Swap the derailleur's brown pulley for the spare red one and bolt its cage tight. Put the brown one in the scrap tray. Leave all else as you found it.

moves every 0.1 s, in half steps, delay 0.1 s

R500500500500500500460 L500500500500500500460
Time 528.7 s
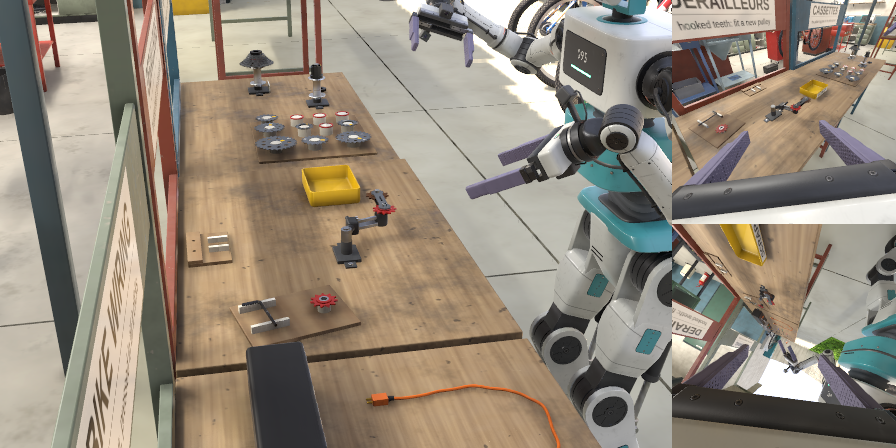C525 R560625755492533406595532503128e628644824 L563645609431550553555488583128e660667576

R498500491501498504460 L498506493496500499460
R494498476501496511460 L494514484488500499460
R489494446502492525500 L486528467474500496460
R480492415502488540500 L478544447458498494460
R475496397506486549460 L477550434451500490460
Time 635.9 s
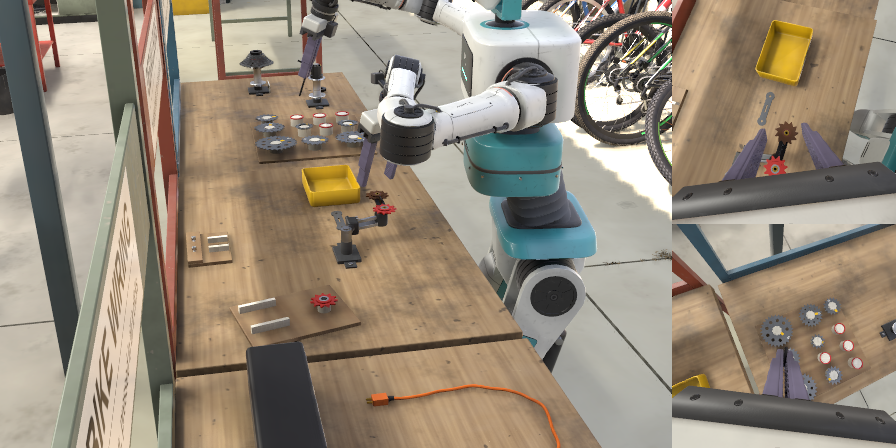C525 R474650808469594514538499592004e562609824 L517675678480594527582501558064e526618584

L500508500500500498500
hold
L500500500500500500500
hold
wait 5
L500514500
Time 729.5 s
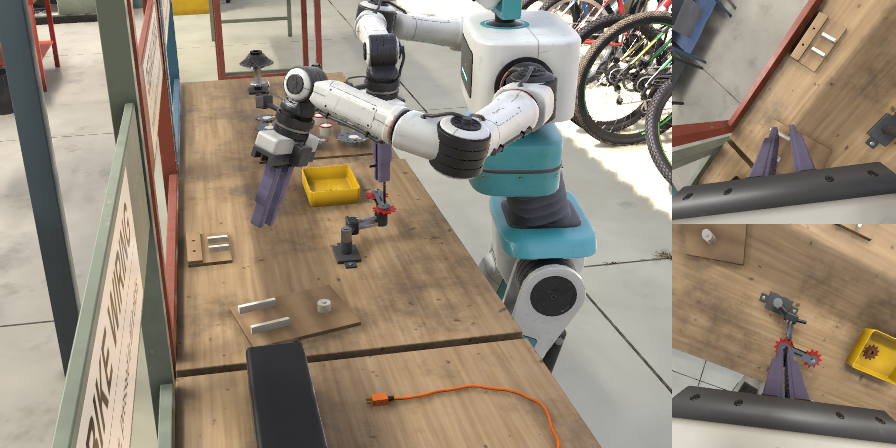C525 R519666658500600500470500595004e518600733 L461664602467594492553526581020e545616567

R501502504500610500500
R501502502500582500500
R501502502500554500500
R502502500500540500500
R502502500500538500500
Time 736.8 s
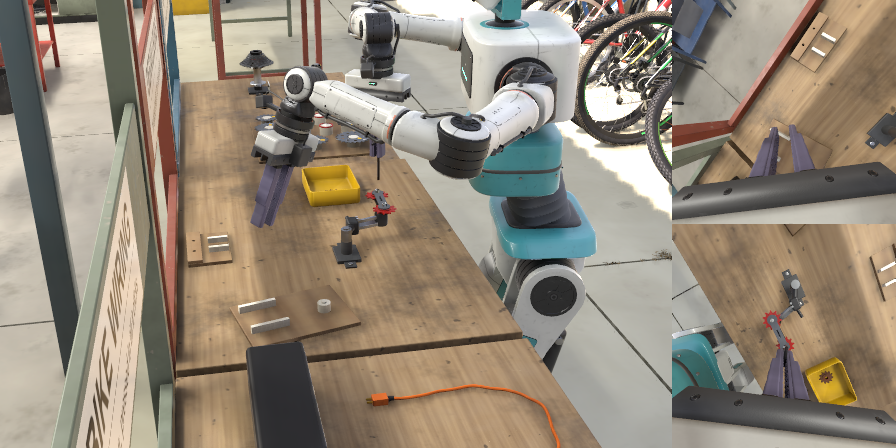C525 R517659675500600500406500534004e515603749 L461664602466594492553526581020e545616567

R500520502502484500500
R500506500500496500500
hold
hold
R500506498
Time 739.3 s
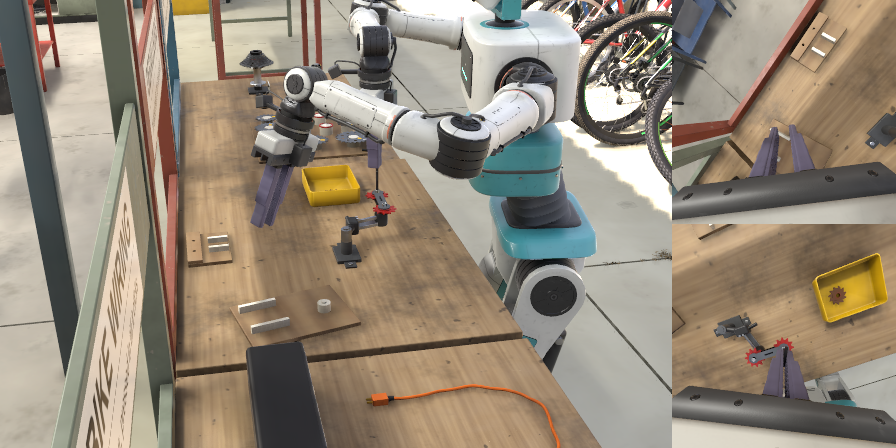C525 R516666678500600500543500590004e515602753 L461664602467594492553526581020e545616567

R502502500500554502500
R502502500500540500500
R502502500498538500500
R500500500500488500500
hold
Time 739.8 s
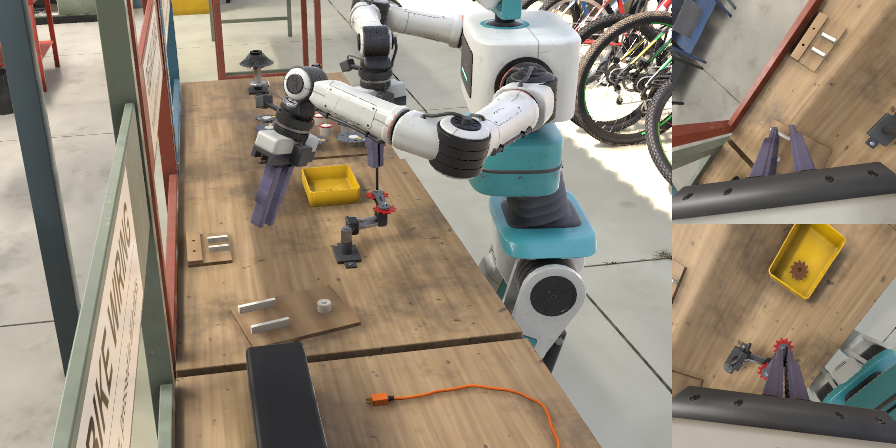C525 R516666678500600500585500553004e516599753 L461664602466594492553526581020e545616567

hold
hold
hold
R502502500500544500500
R504502501500588500500
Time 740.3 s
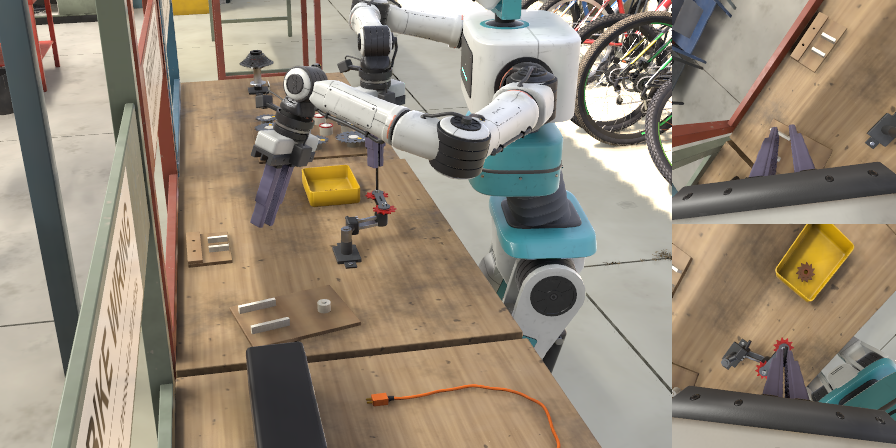C525 R516666678500600500580500560004e516599753 L461664602466594492553526581020e545616567

R504504501500604500500
R504504501500604502500
R504504499500604502500
R504504499498600501500
R502504499498582500500
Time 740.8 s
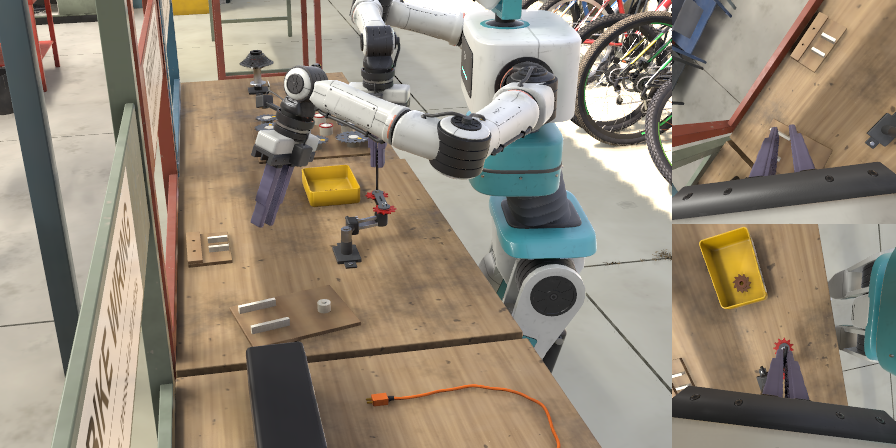C525 R518666678499600501595501468004e517595753 L461664602466594492553526581020e545616567

R500504498500562500500e505484497
R500504498500552500500
R500504498500548502500
R500504500500536502500
R500500500500498500500
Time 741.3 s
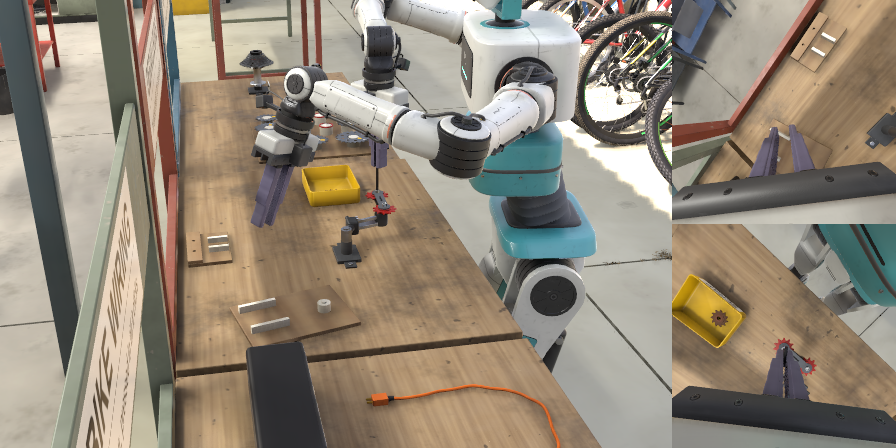C525 R518666678500600500564501423004e518591753 L461664602466594492553526581020e545616567

hold
hold
hold
hold
R500500498500534500500
R500500498500562500500
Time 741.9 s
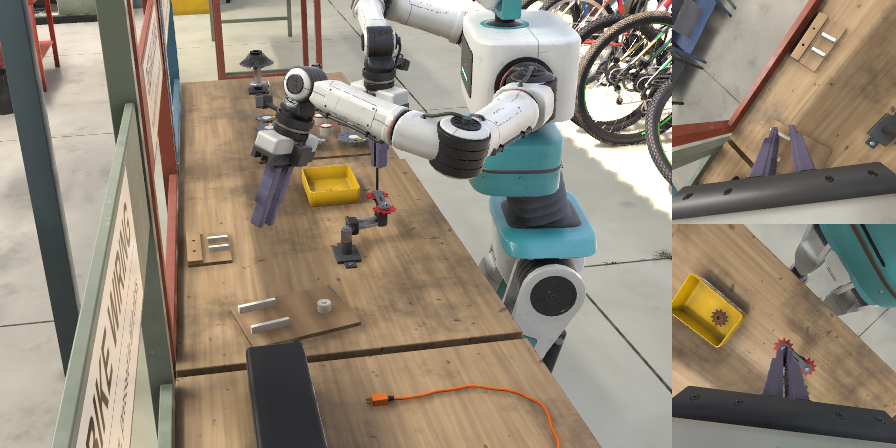C525 R518666678500600500565500424004e518591753 L461664601466594492553526581020e545616567

R500500498500544500500
R500500500500518502500
hold
hold
R500500500500520500500
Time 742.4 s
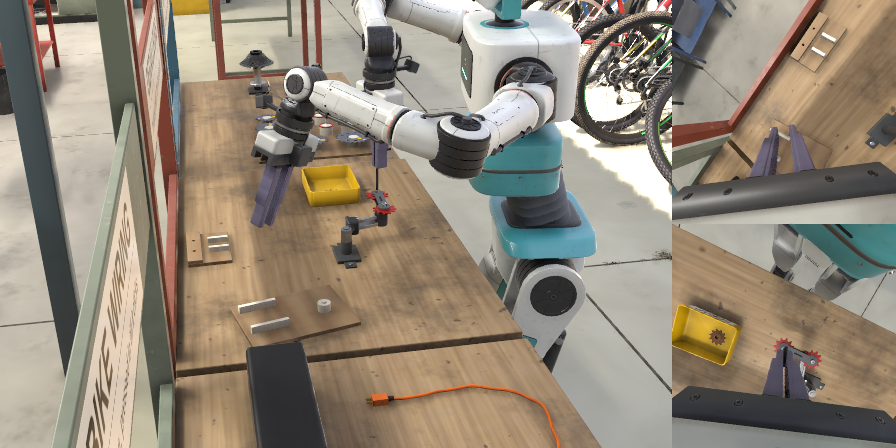C525 R518666678500600500543500410004e519590752 L461664601466594492553526581020e545616567

R500500498500536500500
R500500500501526502500
R500500500501510502500
hold
R500500500500504500500
R500500500500508500500
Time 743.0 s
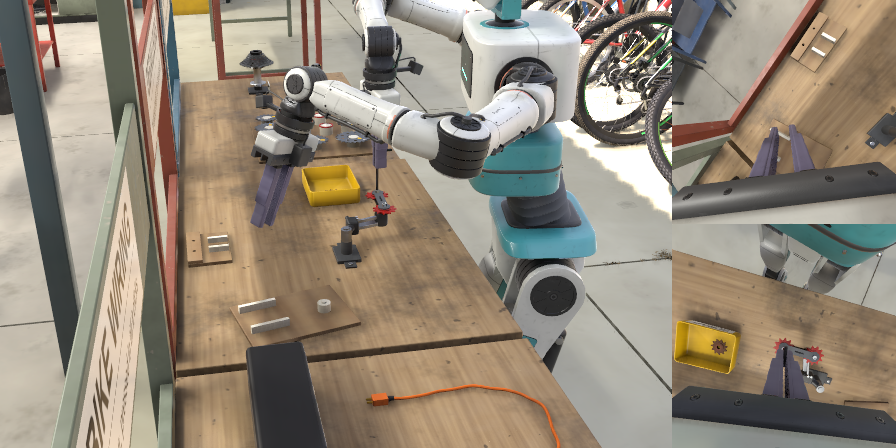C525 R519666677500600500528501404004e519589752 L461664601466594492553526581020e545616567

R500500500500522502500
R500500500501534502500
R500500500502526500500
hold
hold
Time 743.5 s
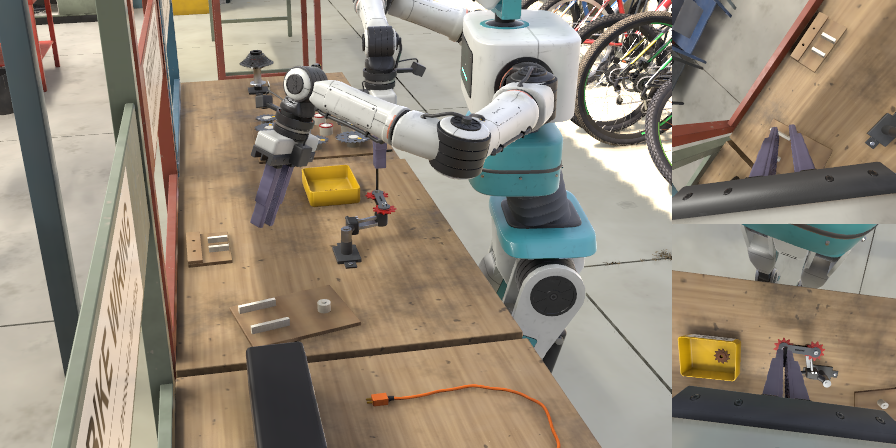C525 R519666677500600500512500401004e519588751 L461664601466594492553526581020e545616567

R500500500500514502500
R500500500500524502500
R500500500502520500500
hold
hold
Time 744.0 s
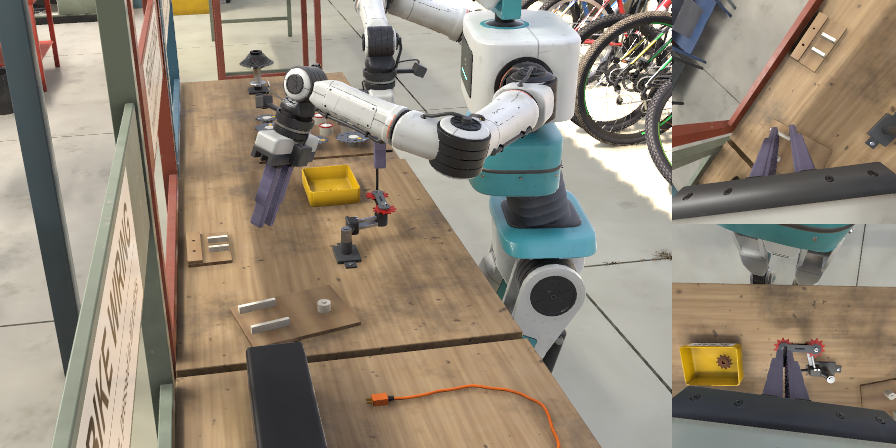C525 R519666677500600500502500400004e520587751 L461664601466594492553526581020e545616567

R500500502500486500500
R500500502502472500500
R500496502501478502500
R500490500
R500486500
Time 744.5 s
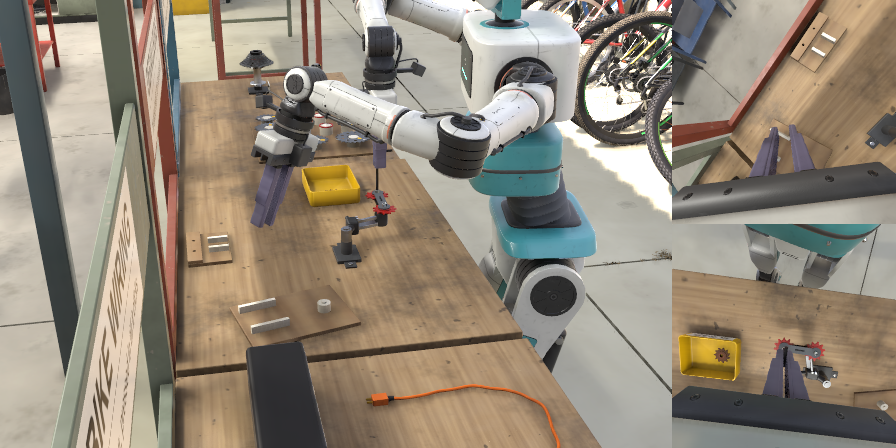C525 R519666677499600501515501401004e519588751 L461664601466594492553526581020e545616567

R500484500500498498500
R501478496500494498500
R501474488500486500500
R505480462498458500500
R510490436498432500500
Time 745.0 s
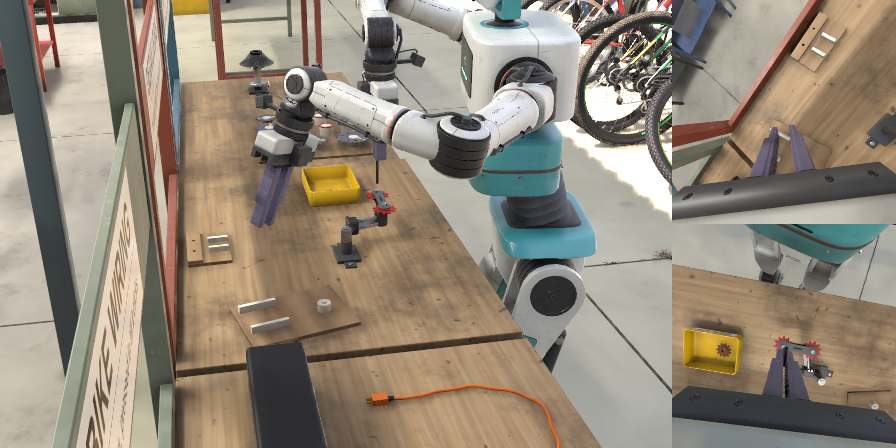C525 R519660676500600501521501402004e520586751 L461664602466594492553526581020e545616567

R510498426500420500500
R509502430500424500500
R507514454498450500500
R502524482498478500500
R500518498
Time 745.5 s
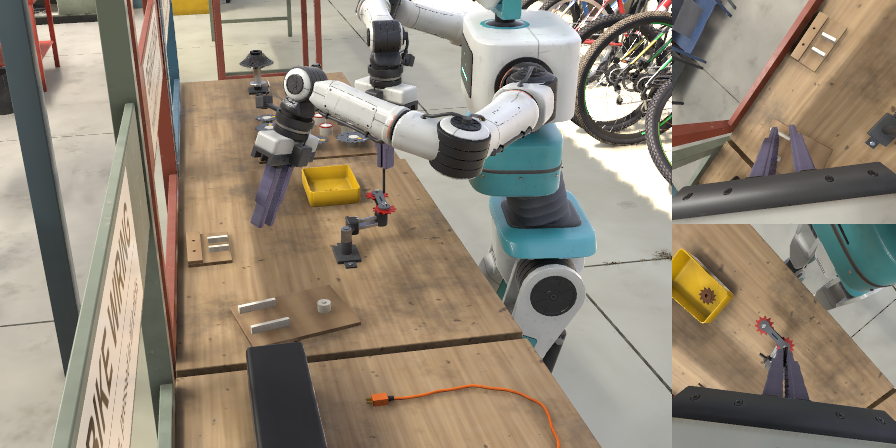C525 R521660660500600501574500433004e520591735 L461664601466594492553526581020e545616567

R500506500
hold
hold
R500504500
R500510500
